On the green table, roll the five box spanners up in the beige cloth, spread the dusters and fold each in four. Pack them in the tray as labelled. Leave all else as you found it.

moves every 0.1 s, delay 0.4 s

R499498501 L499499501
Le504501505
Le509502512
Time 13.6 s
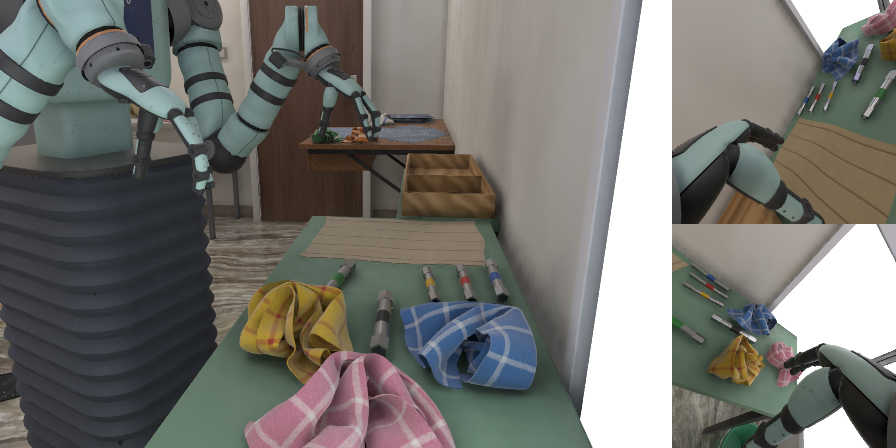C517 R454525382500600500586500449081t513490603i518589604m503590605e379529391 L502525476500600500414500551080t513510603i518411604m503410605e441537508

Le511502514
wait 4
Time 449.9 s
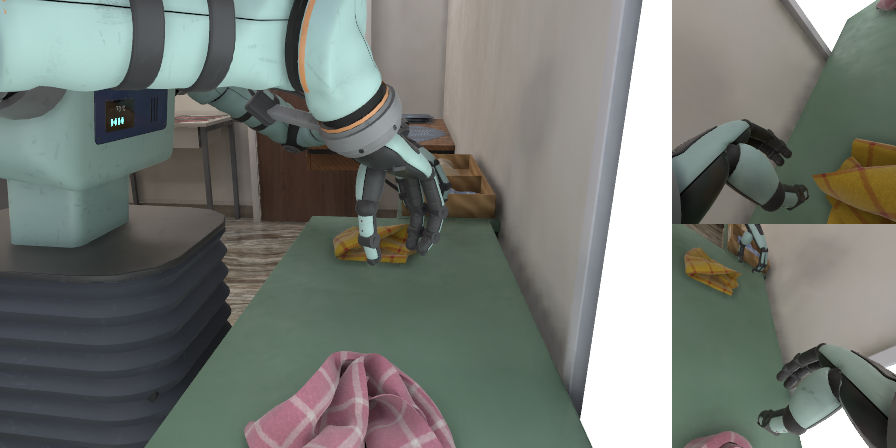C517 R511537360499600500580501560039t513514605i518565605m504565605e436490301 L532552457509599494425511566035t512484604i518437605m503437605e475529537

L494496504501515502500
L494496504501515502500
L495497503501510501500
hold
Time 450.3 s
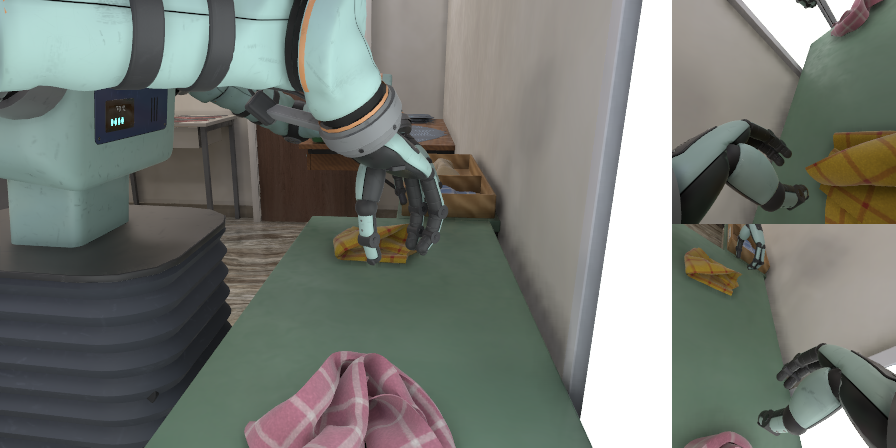C517 R511537360499600500580501560039t513514605i518565605m504565605e436490301 L529551459505600494444507582035t512484604i518437605m503437605e475525541

hold
hold
L499504496501502501500
L499509491503504502500
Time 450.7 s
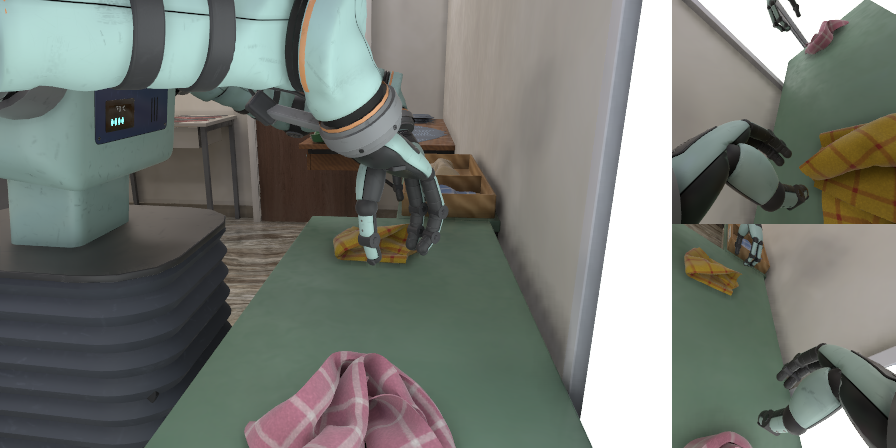C517 R511537360499600500580501560039t513514605i518565605m504565605e436490301 L527550460503600495456506590035t512484604i518437605m503437605e475523542

L500510490504504502500
L499510490503504501500
L499511494
L499512498501501500500
L499512499e497511494
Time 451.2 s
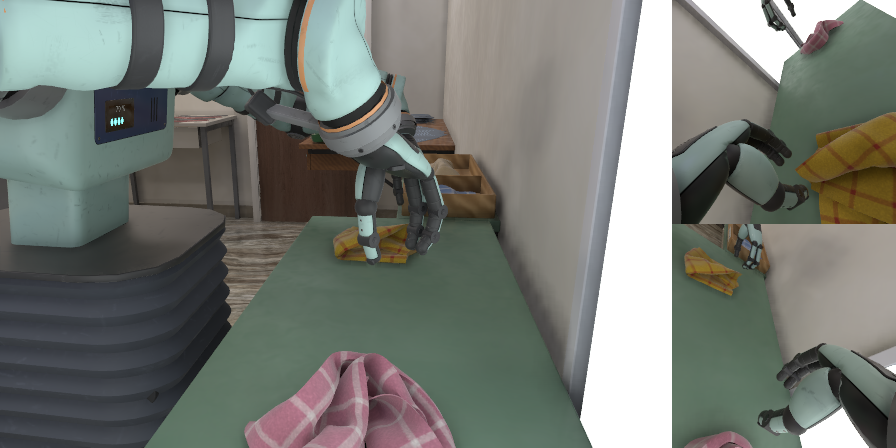C517 R511537360499600500580501560039t513514605i518565605m504565605e436490301 L527553458501600498460502592035t512484604i518437605m503437605e478524538

L499511498
L499506499
hold
hold
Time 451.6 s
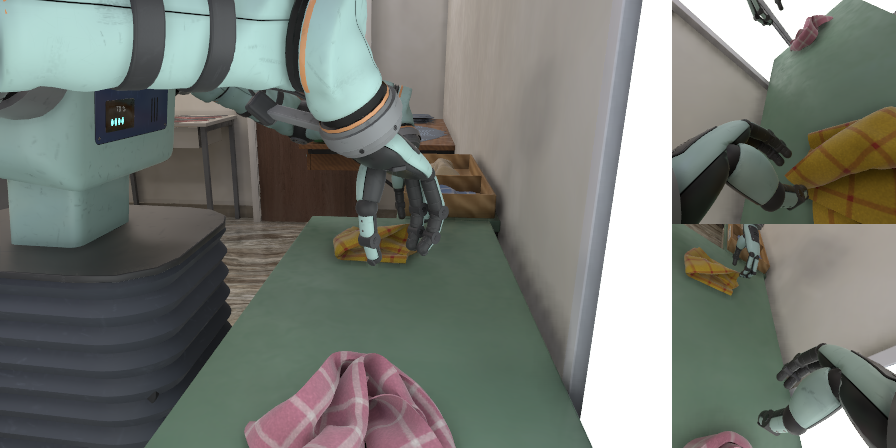C517 R511537360499600500580501560039t513514605i518565605m504565605e436490301 L528559455500600500463499593035t512484604i518437605m503437605e478527535

hold
L499499501t500496500i500505500m500505500
hold
Lt500496500m500505500
